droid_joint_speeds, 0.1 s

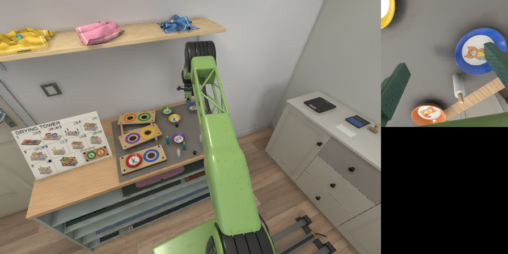R joints 15 66 67 0 47 -76, 1040 -262 97, 0 0 -100, 87 -49 0, 104. Torso joints 816. Base. Camera 15 162 921, 66 -28 -69, -39 -92 0

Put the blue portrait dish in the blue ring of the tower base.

[0.12, 0.29, -0.62, 0.02, 0.38, -0.06, 0.00, 0.000, 0.000, 0.000, 0.00]
